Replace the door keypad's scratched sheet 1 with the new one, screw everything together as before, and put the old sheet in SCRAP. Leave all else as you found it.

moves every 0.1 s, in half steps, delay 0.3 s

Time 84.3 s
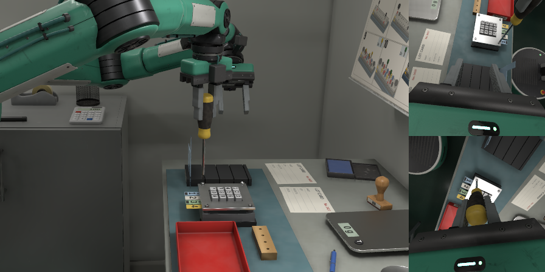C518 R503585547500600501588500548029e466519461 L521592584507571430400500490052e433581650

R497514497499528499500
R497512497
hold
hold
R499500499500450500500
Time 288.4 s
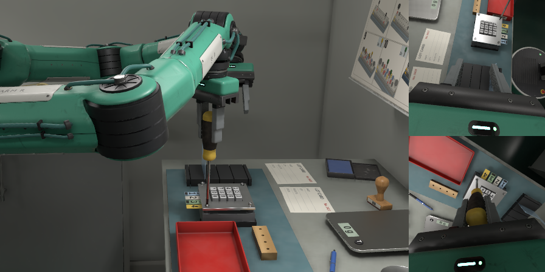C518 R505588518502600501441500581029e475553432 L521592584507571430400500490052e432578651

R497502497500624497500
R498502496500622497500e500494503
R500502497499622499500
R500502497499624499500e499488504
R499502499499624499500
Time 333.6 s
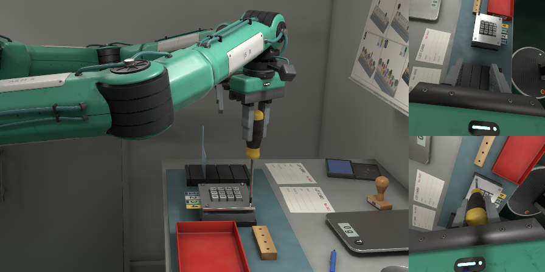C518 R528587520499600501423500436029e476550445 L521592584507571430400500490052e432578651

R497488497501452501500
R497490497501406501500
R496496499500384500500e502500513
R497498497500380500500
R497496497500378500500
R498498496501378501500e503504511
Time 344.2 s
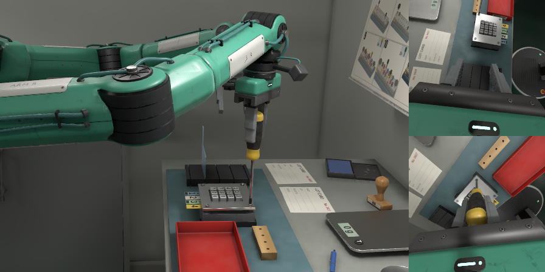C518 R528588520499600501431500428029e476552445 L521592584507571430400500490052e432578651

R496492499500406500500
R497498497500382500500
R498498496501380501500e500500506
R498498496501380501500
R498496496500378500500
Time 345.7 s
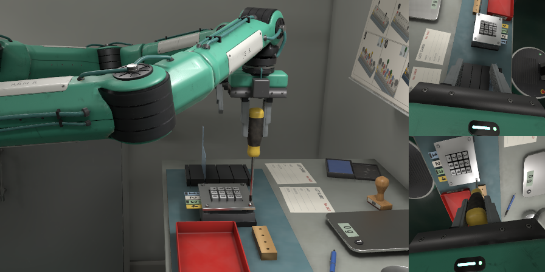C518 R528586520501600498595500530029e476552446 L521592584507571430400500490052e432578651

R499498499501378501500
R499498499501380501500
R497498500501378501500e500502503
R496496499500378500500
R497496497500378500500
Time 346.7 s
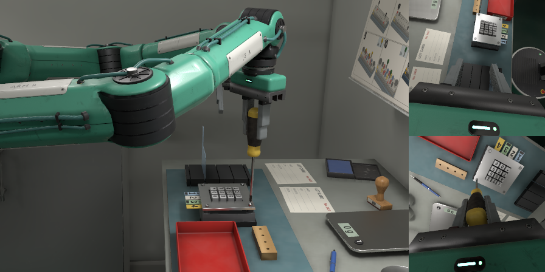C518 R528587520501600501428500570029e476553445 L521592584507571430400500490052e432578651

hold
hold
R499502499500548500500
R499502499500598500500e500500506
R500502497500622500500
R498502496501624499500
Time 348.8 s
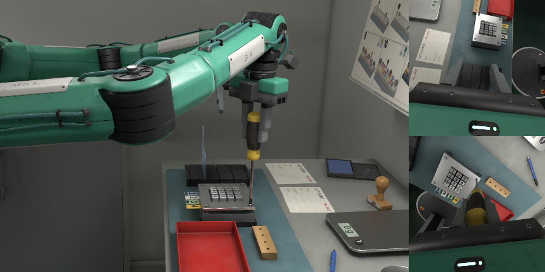C518 R528588520499600499561500421029e476553446 L521592584507571430400500490052e432578651

R497502497500624500500e501500501
R499502499499624499500
R497500500499616499500
R499492499500574500500
R499484499500522500500
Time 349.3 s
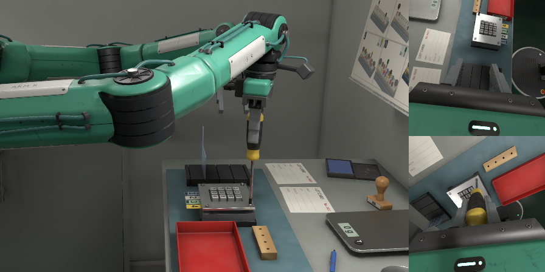C518 R528588520498600501467500406029e477553445 L521592584507571430400500490052e432578651

R497484497500458500500e499490507
R496490499500406500500e500494511
R497496497501382501500e499498507
R497500497501378501500
R498498496501380501500
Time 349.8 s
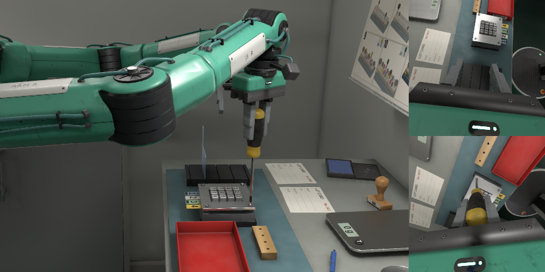C518 R528586520498600501439500421029e476552446 L521592584507571430400500490052e432578651

R497498497500378500500
R497496497500378500500e500498508
R497498497500378500500
R500496497501378501500
R500498497501378501500e502500507
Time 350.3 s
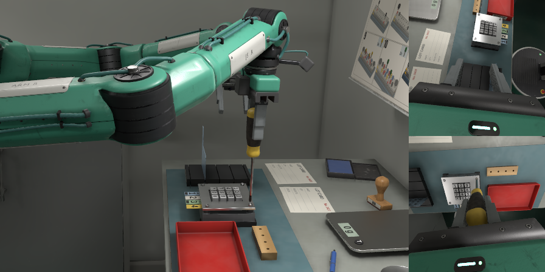C518 R528586520498600499543500410029e476552447 L521592584507571430400500490052e432578651

R500498497500378500500
R497498497500378500500
R497498497500378500500e500502500
R499498499501378501500
R499496499501378501500
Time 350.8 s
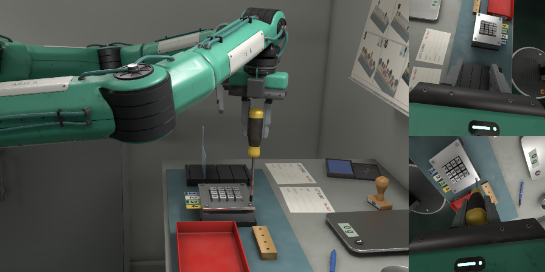C518 R528586520500600498600500497029e476552446 L521592584507571430400500490052e432578651

R499498499501380501500e500502500
R497498497500380500500
R497498497500378500500
R497498500501378501500e502504504
R499498499501378501500
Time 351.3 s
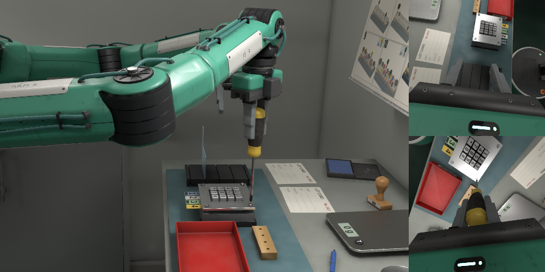C518 R528586520502600499548500588029e476552445 L521592584507571430400500490052e432578651

R499498499501378501500
R497498497501386501500e500502503
R496506499500426500500
R497514497501472499500
hold
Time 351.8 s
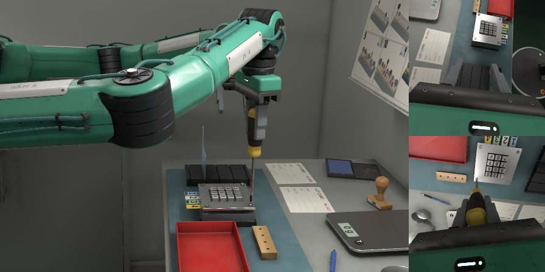C518 R528586520501600501444500583029e476553445 L521592584507571430400500490052e432578651

R497502497500500500500
R499502499
hold
R500502497500508500500
R498502496500548500500
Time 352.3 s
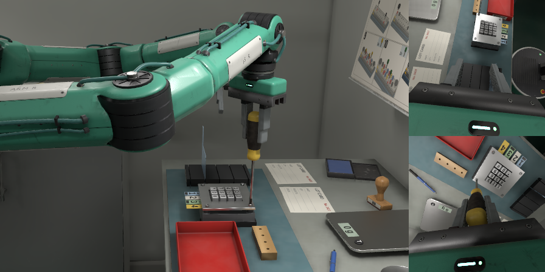C518 R528588520502600502427500568029e476554444 L521592584507571430400500490052e432578651

R498502496501594499500
R497502497500618497500e500498503
R499502499499624499500
R500502497500624500500
R500502497500624500500e500498508
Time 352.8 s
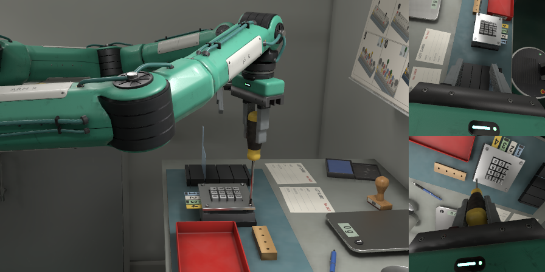C518 R528588520502600501463500593029e476554444 L521592584507571430400500490052e432578651

R497502497499622499500
R497502497499622499500
R497502497499624499500
R497502497499624499500e500500508
R497502497499624499500
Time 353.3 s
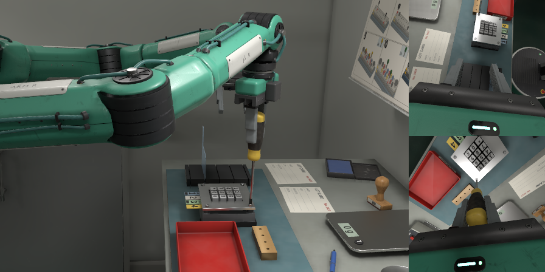C518 R528588520502600499557500582029e476553445 L521592584507571430400500490052e432578651

R497502497499622499500
R499502499500624500500
R499502499500624500500e500504506
R497502497499624499500
R497502497499622499500e500500503
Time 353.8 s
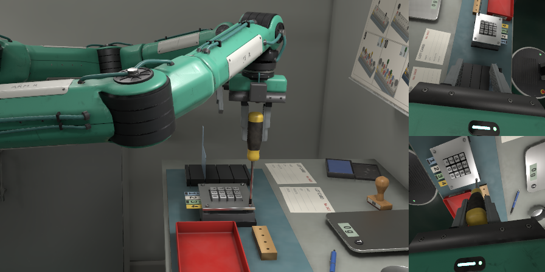C518 R528588520500600498597499475029e477554446 L521592584507571430400500490052e432578651

R499502499500622500500
R499502499500624500500
R499502499499624499500e500502503
R497502497499624499500
R497502497501624499500
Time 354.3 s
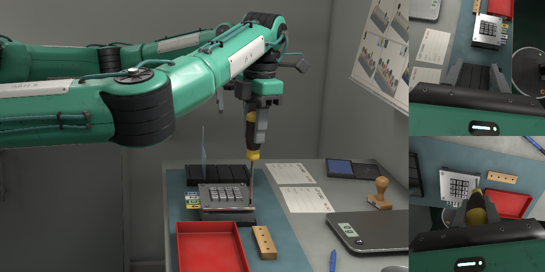C518 R528588520498600499522500402029e477554446 L521592584507571430400500490052e432578651

R499500499500614500500e500502500
R499492499500574500500
R499484499500522500500
R497484497500456500500
R497490497500406500500
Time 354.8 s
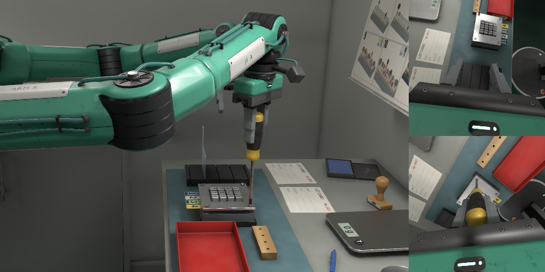C518 R528588520498600502431500427029e477554445 L521592584507571430400500490052e432578651

R497498497500382500500e502500513
R497498497501380501500
R497498497501380501500
R497498497501378501500e500498508
R498498496500378500500
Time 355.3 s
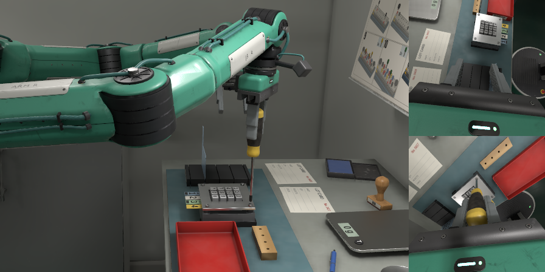C518 R528587520498600500478499402029e477553446 L521592585507571430400500490052e432578651

R498496496500378500500
R499496499500378500500e499498504
R500498497501378501500
R500498497501378501500
R498498496500378500500e500500500
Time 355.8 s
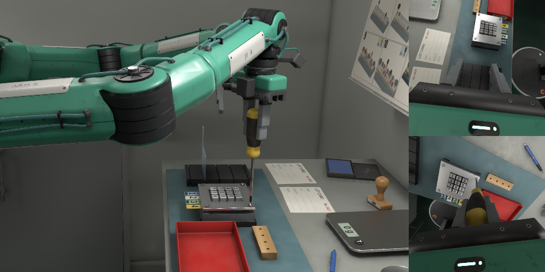C518 R528586520499600498570500428029e477553447 L521592585507571430400500490052e432578651

R497498497500378500500
R496496499500380500500
R499498499501378501500
R499498499501378501500e500498500
R499498499501378501500
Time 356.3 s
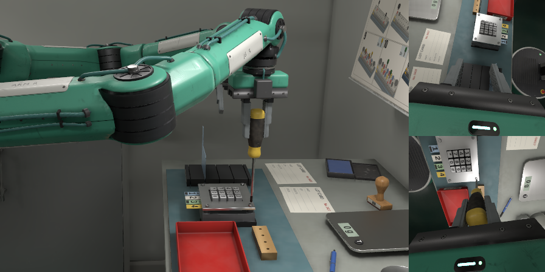C518 R528586520501600498592500540029e476553446 L521592584507571430400500490052e432578651

R499496499500378500500
R499498499500378500500
R496498499501378501500e500500500
R496498499501378501500
R497498497501386501500
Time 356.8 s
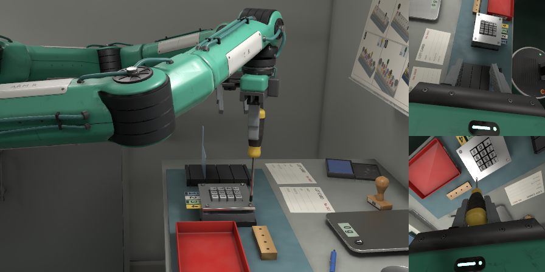C518 R529586520503600500505500600029e476553445 L521592584507571430400500490052e432578651

R499508499500428500500
R499514499500472500500
R496512499
R497504497
hold
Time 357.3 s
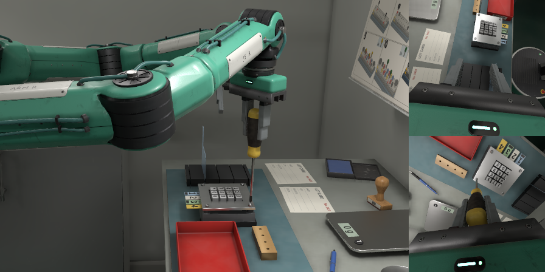C518 R528587520502600501428500570029e476554444 L521592584507571430400500490052e432578651

hold
R500502497500546500500
R498502496501590499500e500498500
R498502496501612499500
R497502497499614499500
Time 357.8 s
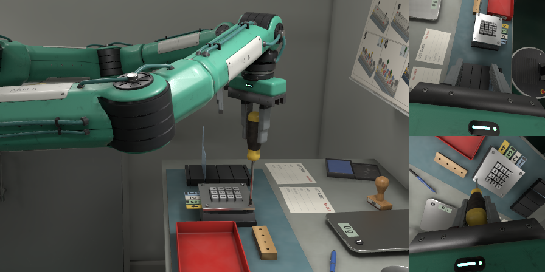C518 R528588520502600501428500570029e477555444 L521592585507571430400500490052e432578651

R499502499499616499500
R500502497499614499500e500498508
R498502496501614499500
R498502496501614499500
R499502499499614499500e500502511
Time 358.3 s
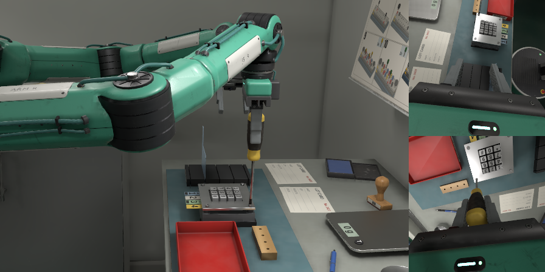C518 R528588520503600499520500598029e477554445 L521592585507571430400500490052e432578651

R499502499499614499500
R499502499499614499500
R498502496500614500500e502502510
R498502496500614500500
R497502497499606499500
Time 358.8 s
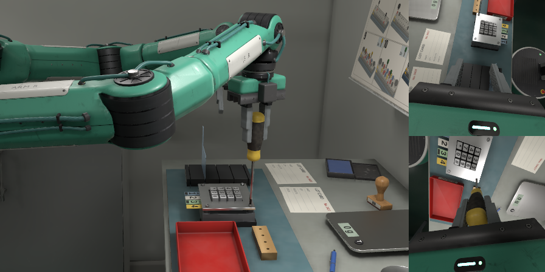C518 R528588520501600498594499534029e477554446 L521592585507571430400500490052e432578651

R497502497499568499500
R497502497500528500500
hold
hold
R499502499500532500500e500498506
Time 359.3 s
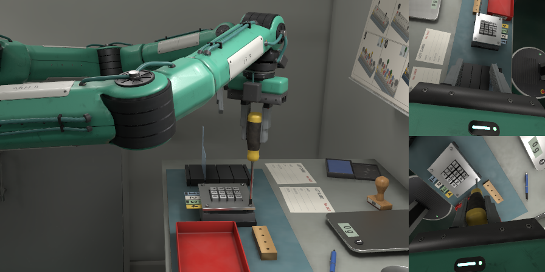C518 R528588520499600498590500456029e477554446 L521592585507571430400500490052e432578651

R499502499500564500500
R497502497499578499500
R497502497499574499500
R498502496500548500500
R498502496500520500500
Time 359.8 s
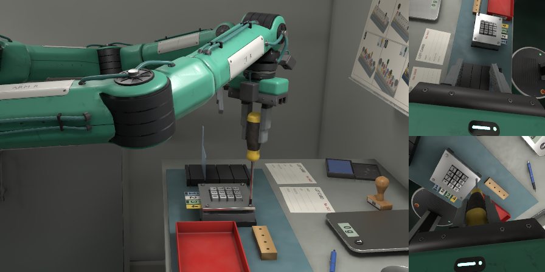C518 R528588520499600498577500436029e477554447 L521592584507571430400500490052e432578651

hold
hold
R499502499500534500500e502498507
R499502499500566500500
R499502499500580500500
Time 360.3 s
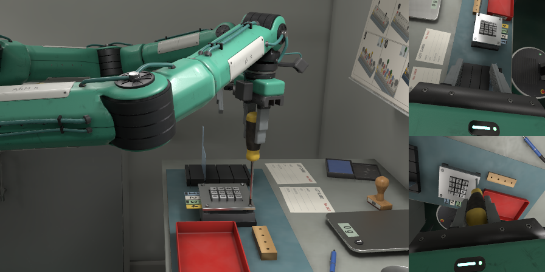C518 R528588520498600499551500414029e477555446 L521592584507571430400500490052e432578651

R497502497500576500500
R497502497500550500500
R498502496500522500500
hold
hold
